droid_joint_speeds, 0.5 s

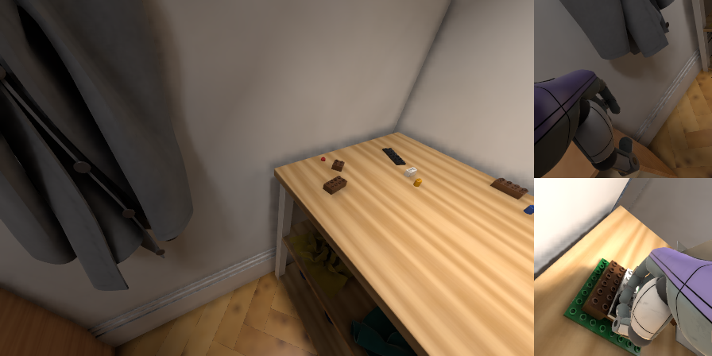R joints -18 112 8 42 -78 86 -64, 311 -747 47, 0 1 -100, -89 -46 0, 0, tips 18 36 107, 20 52 108, 6 44 74, -10 40 66. L joints -21 17 105 135 103 -96 -27, 121 450 103, 0 0 -100, -100 0 0, 23, tips 17 -20 106, 17 -74 107, 6 -43 74, -10 -40 66. Torso joints 263. Base. Head 0 40. Camera 213 0 394, 77 0 -64, 0 -100 0

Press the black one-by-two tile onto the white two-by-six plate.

[-0.13, 0.01, 0.05, -0.04, 0.06, -0.05, 0.00, 0.99, 0.000, 0.005, -0.003, 0.000, -0.003, -0.002, 0.000, 0.000, 0.000, 0.000, 0.000, 0.000, 0.00, 0.00, 0.00, 0.01, 0.00, 0.00, 0.00, 0.76, 0.000, 0.000, 0.000, 0.000, 0.000, 0.000, 0.000, 0.000, 0.000, 0.000, 0.000, 0.000, 0.000, 0.000, 0.000, 0.000, 0.00, 0.00]
